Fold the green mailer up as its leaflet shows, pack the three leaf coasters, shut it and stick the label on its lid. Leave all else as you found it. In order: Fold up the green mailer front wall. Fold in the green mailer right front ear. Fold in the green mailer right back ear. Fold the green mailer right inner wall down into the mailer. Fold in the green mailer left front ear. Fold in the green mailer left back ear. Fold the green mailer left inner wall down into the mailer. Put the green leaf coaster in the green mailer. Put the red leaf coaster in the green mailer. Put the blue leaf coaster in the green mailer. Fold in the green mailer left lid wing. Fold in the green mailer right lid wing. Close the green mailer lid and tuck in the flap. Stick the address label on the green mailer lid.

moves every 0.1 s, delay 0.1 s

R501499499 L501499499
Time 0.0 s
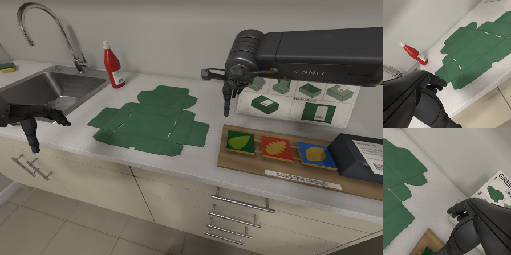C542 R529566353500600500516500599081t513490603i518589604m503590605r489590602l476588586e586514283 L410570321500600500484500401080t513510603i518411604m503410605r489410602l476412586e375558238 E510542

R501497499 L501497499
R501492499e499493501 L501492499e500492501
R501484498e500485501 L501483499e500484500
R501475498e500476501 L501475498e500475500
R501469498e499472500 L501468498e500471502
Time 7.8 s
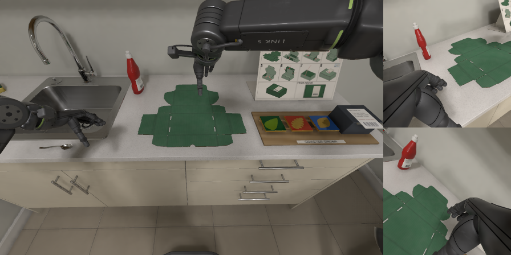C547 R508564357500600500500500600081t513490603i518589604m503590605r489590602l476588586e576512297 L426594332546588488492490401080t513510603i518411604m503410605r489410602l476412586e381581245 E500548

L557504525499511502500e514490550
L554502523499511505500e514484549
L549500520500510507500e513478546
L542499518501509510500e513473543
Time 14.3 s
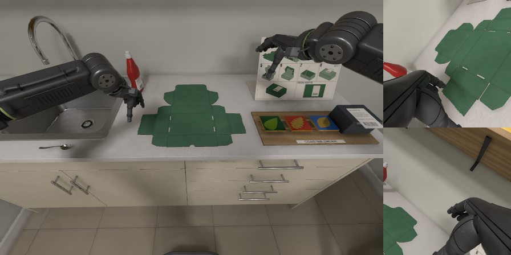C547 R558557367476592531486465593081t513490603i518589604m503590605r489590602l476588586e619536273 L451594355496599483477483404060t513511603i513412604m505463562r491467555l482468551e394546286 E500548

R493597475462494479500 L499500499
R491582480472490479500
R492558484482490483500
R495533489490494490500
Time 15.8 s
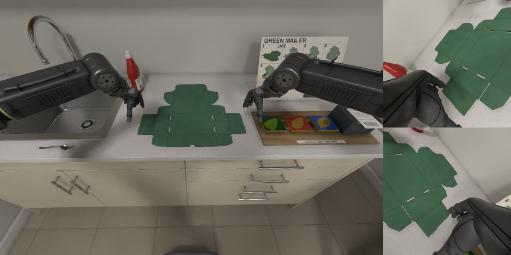C547 R557594356504599483476517595081t513490603i518589604m503590605r489590602l476588586e611541284 L451594355496599483477483404060t513511603i513412604m505463562r491467555l482468551e394546286 E500548

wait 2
Ri499500500m500492500r500497501
Ri497500500m500471494r500480500l501490505
Ri496500500m501454476r501451484l504464503
Ri496500500m502458464r502450462l506447484
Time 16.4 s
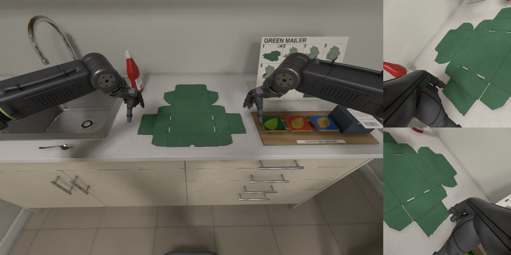C547 R557594356504599483476517595077t513490603i516589604m503569602r490576603l477582589e611541284 L451594355496599483477483404060t513511603i513412604m505463562r491467555l482468551e394546286 E500548

Rm503477468r501469456l505458462
Rr501491470l502482465
Rm500498493l500499481
Rm500500495r501500496l500501493
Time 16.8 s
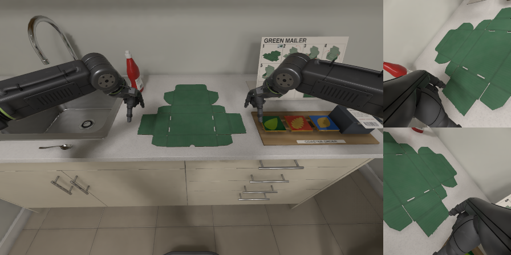C547 R557594356504599484476517595060t513489603i513588604m505536566r491534557l482533554e611541284 L451594355496599483477483404060t513511603i513412604m505463562r491467555l482468551e394546286 E500548

R499504505 L500504505
R498518525r500500499 L501518524
R497533545499500500500l500500499 L502533544
R497544559 L502544559e542519534
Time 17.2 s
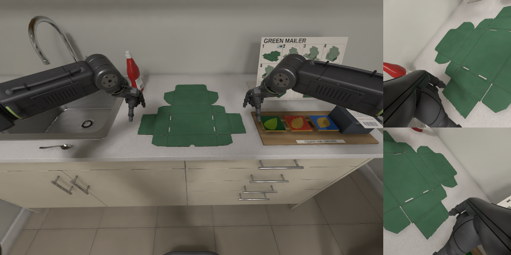C547 R556598363504598483475518595060t513489603i513588604m505537562r492534555l482533551e607544290 L452598362496598483477483404060t513511603i513412604m505463562r491467555l482468551e398549290 E500548

R497550561 L502550562500500501500
R498556555 L501555556
R499554543 L501553543
R500538525 L500537525
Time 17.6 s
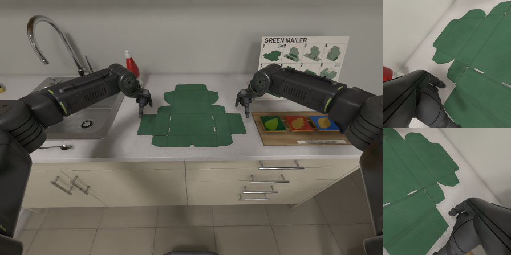C547 R556614380504598481475519595060t513489603i513588604m505537562r492534555l482533551e594551297 L452614379496598481477481405060t513511603i513412604m505463562r491467555l482468551e411554297 E500548

hold
hold
hold
hold
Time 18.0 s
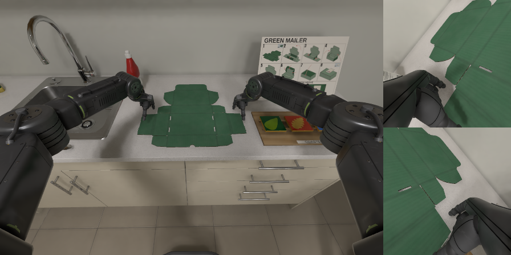C547 R556621385504598482476518595060t513489603i513588604m505537562r492534555l482533551e586558302 L452621384496598483477482404060t513511603i513412604m505463562r491467555l482468551e419560301 E500548

hold
hold
R500499499
R500499500 L500499499
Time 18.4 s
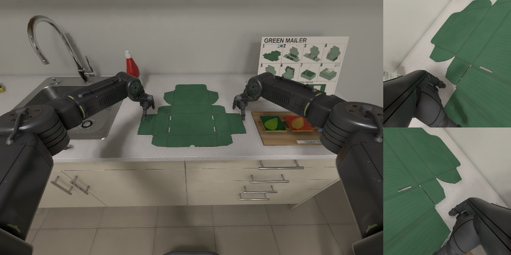C547 R556621385504598483476518595060t513489603i513588604m505537562r492534555l482533551e586558302 L452621384495598483477482404060t513511603i513412604m505463562r491467555l482468551e419560301 E500548

hold
hold
L500499499
R499499498
hold
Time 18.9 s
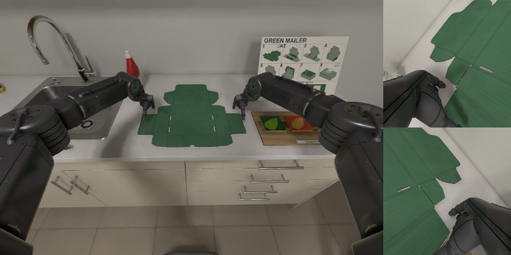C547 R556621386504598483476518595060t513489603i513588604m505537562r492534555l482533551e585558302 L452621385495598483477482404060t513511603i513412604m505463562r491467555l482468551e419560301 E500548

hold
R497502498500499500500 L496502496500499500500
R492507498500498500500 L492507492500498500500
R491512497 L491512491
R493513497 L494514493
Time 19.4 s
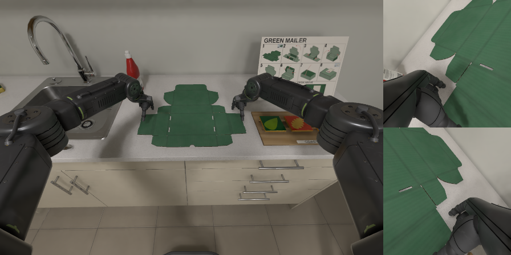C547 R554623386504598482474518595060t513489603i513588604m505537562r492534555l482533551e584558302 L450623384496598483478482404060t513511603i513412604m505463562r491467555l482468551e418560301 E500548

R498511495 L498512495
R501507491
R502503486 L501502496
R501502481 L500501492
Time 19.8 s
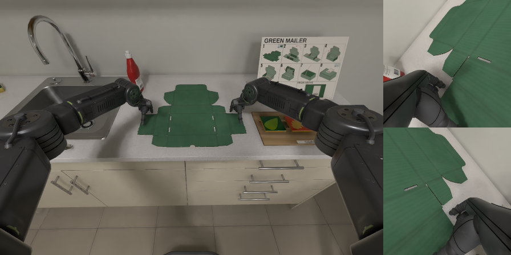C547 R553626384505598483474517595061t513489603i512590603m505537562r492534555l482533551e584560302 L450626382496598483479482404060t513511603i513412604m505463562r491467555l482468551e417562300 E500548

R501501475 L500501487
R500501469i501498501e524492488 L500500481i501499500
R501501464i501497501 L501500475
R501500462499499500500 L501500469i501501501e478494488
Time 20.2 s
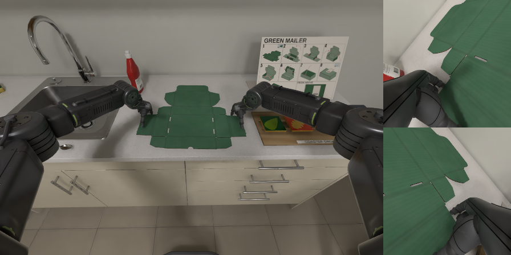C547 R553627375505599484474517595062t513489603i512592603m505537562r492534555l482533551e594558297 L450627377496599483479483404062t513511603i513409603m505463562r491467555l482468551e412562297 E500548

R501501462i501496502 L501500465e477494487
R501501463i501495502 L501500464i500503501e478494487
R501501463i501495502 L501500463i500503501
R501500463i501494502 L501500464i500504501
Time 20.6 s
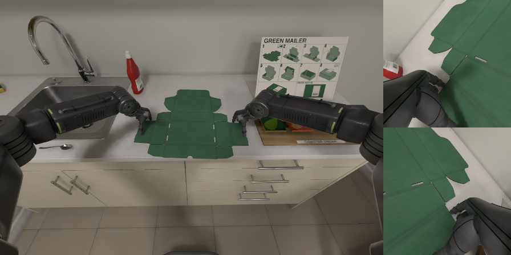C547 R554626365504599484473516595062t513489603i512592603m505537562r492534555l482533551e601556293 L450627368496599484479483404062t513511603i513409603m505463562r491467555l482468551e405560293 E500548

R501500463i501493503 L501500463
R501501463 L501500463i500504502
R501501467e513498487 L501500463
R500501472e510497490 L501500464
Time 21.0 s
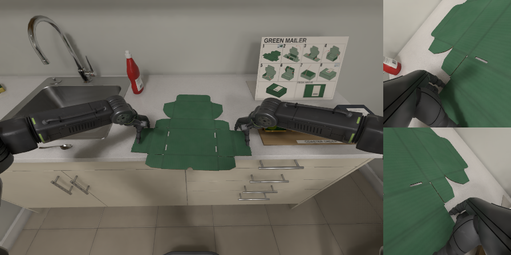C547 R554626353504599484473516595061t513489603i513589604m505537562r492534555l482533551e608555287 L450626356496599484479483404061t513511603i513411604m505463562r491467555l482468551e397559288 E500548

R500501481 L501500468
L500501474
L500500483
hold
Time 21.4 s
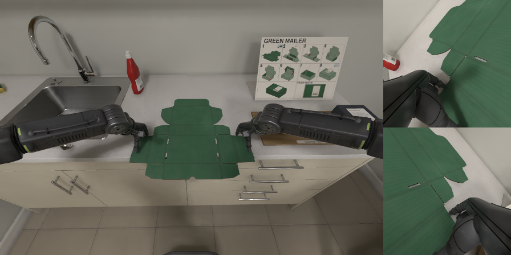C547 R554626348504599484473517595061t513489603i513589604m505537562r492534555l482533551e611555284 L451626346496599484479483404061t513511603i512411604m505463562r491467555l482468551e392559283 E500548

Li501502501
hold
hold
R500495503 L500494502499499500500
R501489508499500501500 L502488504500501500500
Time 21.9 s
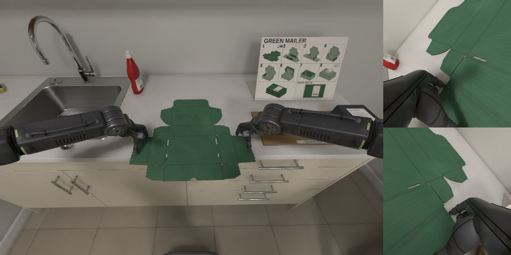C547 R554626348504599484473517595061t513489603i513588604m505537562r492534555l482533551e611555284 L451626345496598483479482404060t513511603i513412604m505463562r491467555l482468551e392559282 E500548

R504481512496501509500 L517481495505509504500
R508476513494503518500i500502499 L534479483510520507500i500499500
R512473513492505525500i499504499 L549484475514529509500i500498499e510494512
R513472514492506528500 L556492474515532510500
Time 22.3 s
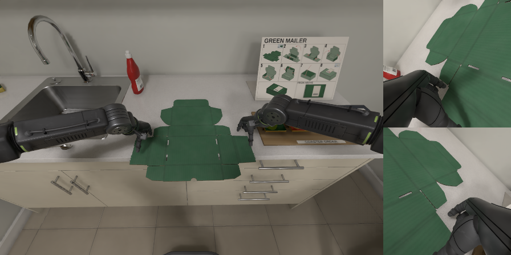C547 R555620351492597479473519594059t513489603i513586605m505537562r492534555l482533551e612553283 L457621342489599491467487406060t513511603i513413605m505463562r491467555l482468551e393558282 E500548

R513473514492507529500 L559500477516534509500
R510476515492507530500 L560505479516534509500
R506481514492507530500 L560507481516534508500
R501486513492506530500 L560508482516533508500e533510524
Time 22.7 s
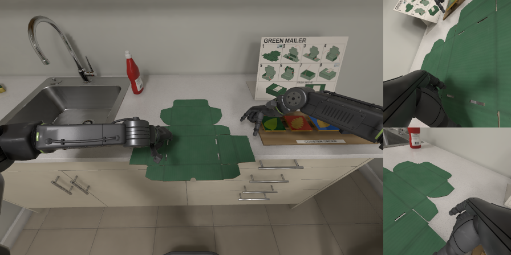C547 R558611356459586471474519595061t513489603i513589604m505537562r492534555l482533551e614555280 L476621336479596516434498425059t513511603i513415605m505463562r491467555l482468551e399558289 E500548

R497491511491506529500 L556514484515531508500
R494494511491506529500 L548520487515527507500
R492497511491507529500 L531520490513518505500
R490498511492507529500 L515515493513509502500
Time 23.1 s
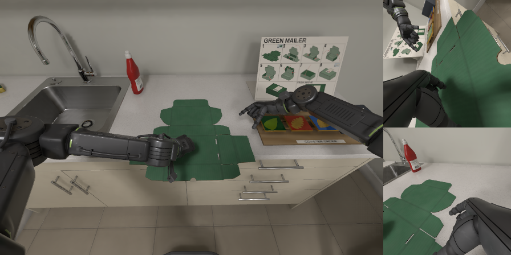C547 R556608361431564467474520594061t513489603i513589604m505537562r492534555l482533551e612562281 L495625332479589540412501453059t513511603i513415605m505463562r491467555l482468551e410563297 E500548

R489498510492507529500 L504508495517503500500
R489498510492507529500e479533508 L500505494523501499500
R489499510491507529500e476536507 L498505494529500499500
R489500511491507529500e472538506 L498505494532500499500t503498501
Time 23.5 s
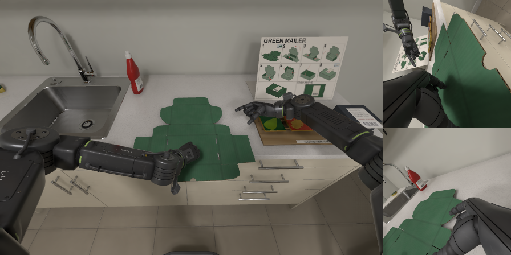C547 R552606365411533468474521594061t513489603i513589604m505537562r492534555l482533551e607571284 L498628331480578559410509458060t510512602i513415605m505463562r491467555l482468551e413570296 E500548

R489500511491506529500e468537506 L498505495531500498500t504498501
R489500510492506527500e469533505 L498505495527501498500t505498501i500495498
R492500506494505519500e477523504 L498504497518501498500t506497501e501521489
Re488512502 Li500494498
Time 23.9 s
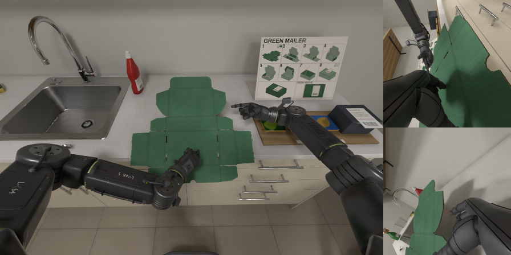C547 R549605369404497474474522594061t513489603i513589604m505537562r492534555l482533551e596586286 L498628330482553583409524465060t510512603i513414605m505463562r491467555l482468551e414582291 E500548

R498499500499501504500 Lt507497502i500494498
hold
hold
Lt506497501i500501500
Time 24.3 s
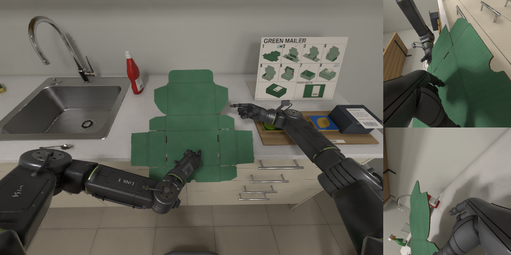C547 R548605370404493475474522594061t513489603i513589604m505537562r492534555l482533551e594587286 L498628330482550585409525466063t512511603i513408603m505463562r491467555l482468551e414584291 E500548

Li500502501
Lt506497501i500503501
R489498497 Lt507497501
R472495494e498512493 L498501501500499500500
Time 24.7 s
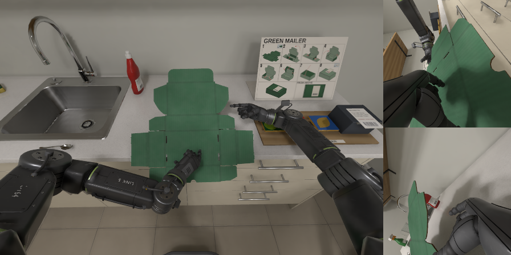C547 R548605370404493475474522594061t513489603i513589604m505537562r492534555l482533551e594587286 L498628330482550585409525466062t513511603i512410603m505463562r491467555l482468551e414584291 E500548

R455493493e494517491 Lt506496502i500502501
R446494494 Li501503501
R453494493500499498500 L498501501499499501500
R471490490500498496500 L499500502497497503500t505496501e503503500
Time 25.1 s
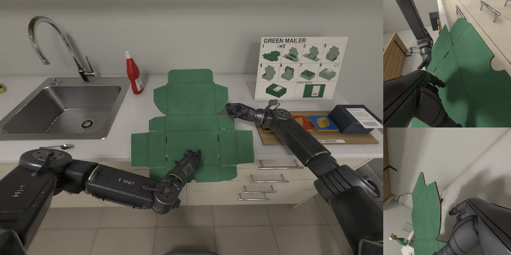C547 R534603368404493474473522594061t513489603i513589604m505537562r492534555l482533551e593591284 L498628330482550585409525466061t514511603i513411604m505463562r491467555l482468551e414584291 E500548

R489491486504494491500 L499501503496495507500e506506500
R501497483511488487500 L500502504496494510500t503496501e509510499
R505507481521482483500 L500504505496494513500t502498501e510512498
R507515481530477481500 L499506507496495514500t498501500e511513497
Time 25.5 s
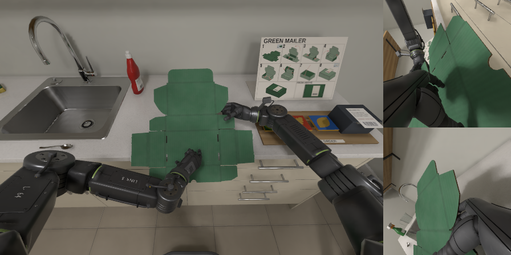C547 R530601363406506466468518593061t513489603i513589604m505537562r491534556l482533551e595590284 L498628330475551582409517462057t517507604i511411603m505463562r491467555l482468551e416585291 E500548

R506518480531477480500e500489508 L498509507496496513500t496503499i504502501e510513496
R504516477526480482500e508490502 L497512507497497510500e508512496
R504510473520483481500i501500500 L497512505497497507500t497502499i506505502e506510496
R504505469518484480500m500499500 Li507507503
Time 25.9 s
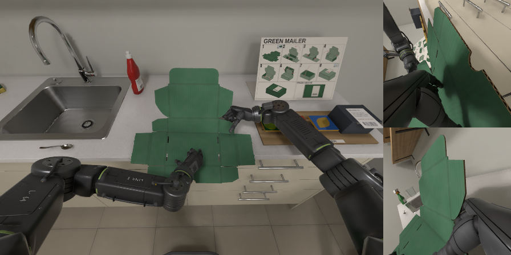C547 R532608356421539452447498585062t513489603i512590603m505537562r491534556l482533551e595587286 L499629331467549580409506459061t512510603i508410602m505463562r491467555l482468551e419590290 E500548

R503505468518485479500 L497509503497498504500i508508503
R502507470518485479500i501496501m499499500 Li508510504
R502510474517486480500i500494502 Lt504499501i509511504
R501512476516486480500 Lt505498501i509512504
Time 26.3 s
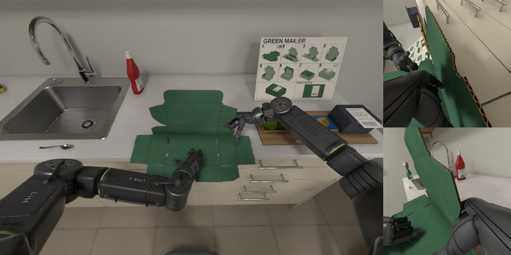C547 R534611346443566452433495574063t513489603i514593602m505536562r491534555l482533551e602583283 L499629331465549580409504458062t508512602i509411603m505463562r491467555l482468551e419591289 E500548

R501513480515487482500i499493503 Lt507498501i510513504
R500513485512489485500i499491503 Lt509497501
R499512489509491489500i500490503 Lt510497502i510512504
R499511492505494492500i500491503m501501500 Lt511496502i510512504
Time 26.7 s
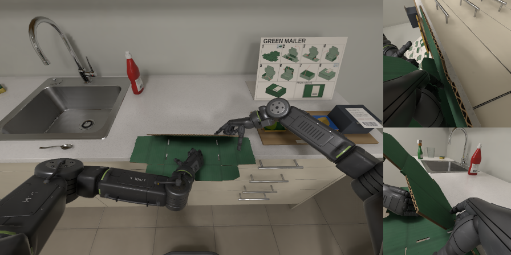C547 R535616339466584459422498562061t513489603i513590603m505536562r491534555l482533551e607580280 L499629331465549580409503458062t507512602i510412604m505463562r491467555l482468551e420591290 E500548

R500508494503497495500i500493502 L495508502t512496502i511513504
Ri500491502 L495508502t513496502
Ri500489503 Lt514495502
Ri500487504 Lt514495502
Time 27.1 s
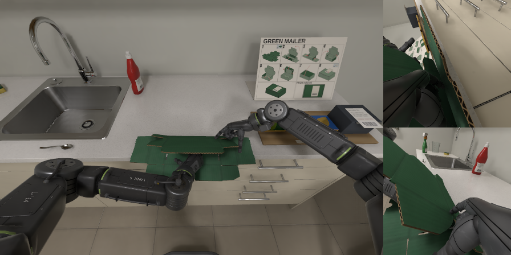C547 R536618338470587461420499560062t513489603i513591602m506537562r491534555l482533551e607579280 L499629332465549580409503458061t508512602i512413604m505463562r491467555l482468551e420591290 E500548

Ri500485504 Lt515495501i511512503
Ri500484504 Lt516494501
hold
Lt516493502
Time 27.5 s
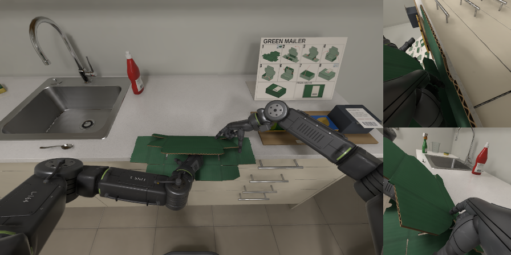C547 R536618338469587461420499560062t513489603i513590603m506537562r491534555l482533551e607579280 L499629332465549580409503458061t509512602i512412604m505463562r491467555l482468551e420591290 E500548

Lt516494502
Lt513495501
Lt514495501
Lt513495501
Lt510495501
Lt509495501
hold
Lt508495501i511513503
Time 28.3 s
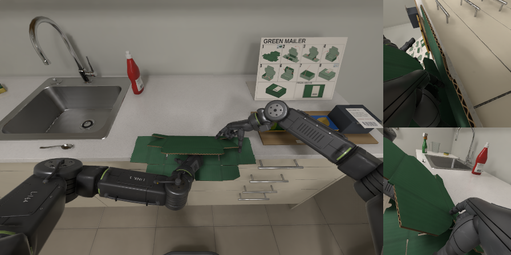C547 R536618338469587461420499560061t513489603i513590603m506537562r491534555l482533551e607579280 L499629332465549580409504458061t508512601i512412604m505463562r491467555l482468551e419591290 E500548

hold
Lt508495502i511513504
Lt508495502
hold
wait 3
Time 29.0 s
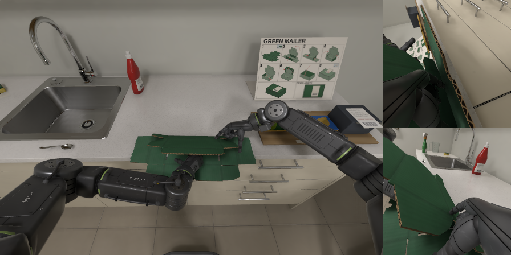C547 R536618338469587461420499560061t513489603i513590603m506537562r491534555l482533551e607579280 L499629332465549580409504458061t508511601i512412604m505463562r491467555l482468551e419591290 E500548

Li512513503
hold
hold
Ri501486504
hold
hold
hold
Ri500486503
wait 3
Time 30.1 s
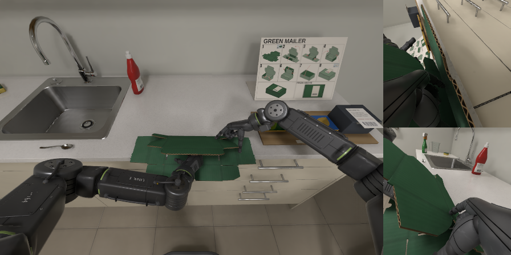C547 R536618338469587461420499560061t513489603i513589603m506537562r491534555l482533551e607579280 L499629332465549580409504458061t508511601i513412604m505463562r491467555l482468551e419591289 E500548

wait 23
R501505494498502499500
R501505490498504499500
R501505490
R501505493i500484504
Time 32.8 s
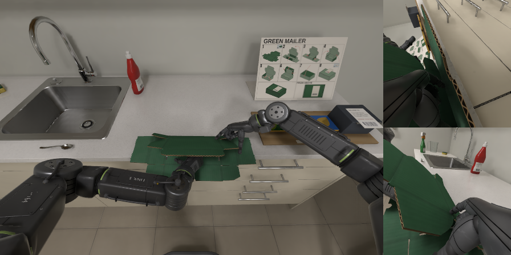C547 R536618337468587462422499563062t513489603i512592602m506537562r491534555l482533551e609579279 L499629332465549580409504458061t508511601i513412604m505463562r491467555l482468551e419591289 E500548

hold
hold
R500504497i502482505
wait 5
Ri502482505
hold
hold
hold
Ri502482505
Li512513503
hold
hold
Ri503482505
hold
hold
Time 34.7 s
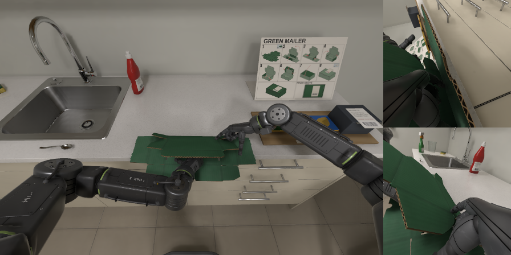C547 R536618336468587463423499564063t513489603i513594602m506537562r491534555l482533551e610579277 L499629332466549580409504458061t508511601i513412604m505463562r491467555l482468551e419591289 E500548

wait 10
Ri502481505
hold
hold
hold
hold
hold
R500503497498499500500
R500497502496501503500i501482505
R499490507492504508500
R499483516486510515500
R499480525481515523500
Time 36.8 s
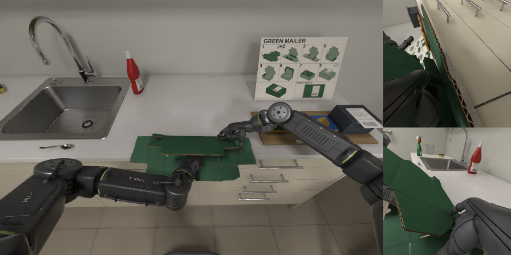C547 R536616338462583460425498566059t513489603i513584605m506537562r491534555l482533551e609579278 L499629332465549580409504458061t508511601i513412604m505463562r491467555l482468551e419591289 E500548

R498482533478519527500
R497487537478519529500
R497494538479518527500
R497501536481516524500i500504500
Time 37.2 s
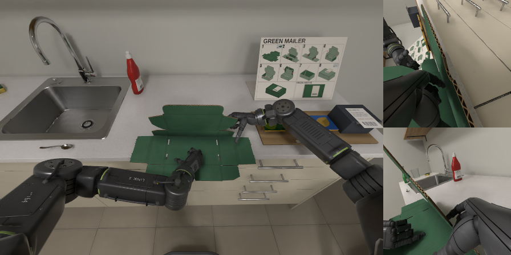C547 R534609350428551453443496582055t513489603i514576607m506537562r491534555l482533551e602585282 L499629332465549580409504458061t508511601i513412604m505463562r491467555l482468551e419591290 E500548

R497503526487512516500i499511498
R498502514i499511497
Ri499507498
Ri500504499
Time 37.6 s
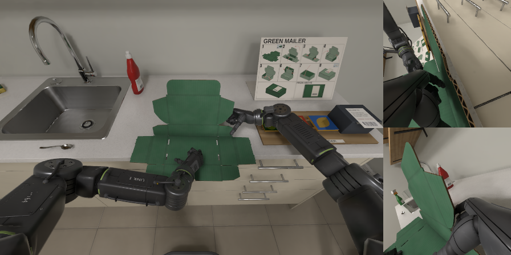C547 R533609356418536456452499588060t513489603i513586605m506537562r491534555l482533551e597588284 L499629332465549580409504458061t508511601i513412604m505463562r491467555l482468551e419591289 E500548

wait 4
R499501501
R498501502
hold
R499500501
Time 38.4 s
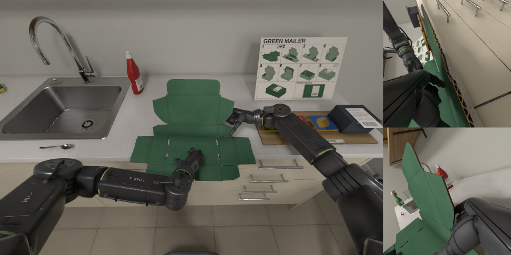C547 R533609357417535456453498588061t513490603i513589604m506537562r491534555l482533551e596588284 L499629332465549580409504458061t508511601i513412604m505463562r491467555l482468551e419591290 E500548

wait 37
Li511513503
hold
hold
hold
hold
hold
hold
hold
hold
hold
hold
hold
hold
hold
hold
hold
hold
hold
hold
hold
hold
hold
R524500500501499499500e507493499 L498503500e501504497
R548500500503497497500e512487500 L500497499e501508495
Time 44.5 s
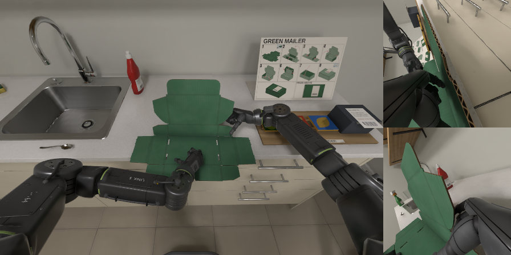C547 R533609357417535456453498588061t513490603i513589604m506537562r491534555l482533551e596588284 L499629332465549580409504458061t508511601i513412604m505463562r491467555l482468551e419591290 E500548

R559499496508491490500 L500492499e501508494
R553497489514485482500 L498490499496500502500t501496501i509512503e497505494
R542495484519481475500e518468503 L492490505485506498500t502500500i506510502e482491497
R535494481522479472500e522464501 L485491511472512494500t499503500i502506501
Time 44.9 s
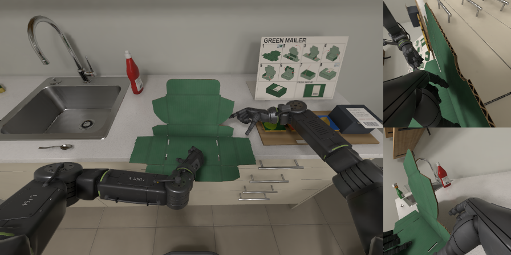C547 R551610354428550452443496582061t513489603i513589604m506537562r491534555l482533551e602580283 L499626331465551578409502458052t514507603i522421606m505463562r491467555l482468551e417593286 E500548

R528496476523481472500e529466489 L481493517462516490500t498504500
R521500469525485473500 L481494519458517488500t499503500i499501500
R507508454528495477500 L483495520457517488500t501502500i497498500
R492514440531504482500 L484497521457515488500t499500500i497498500e490457513
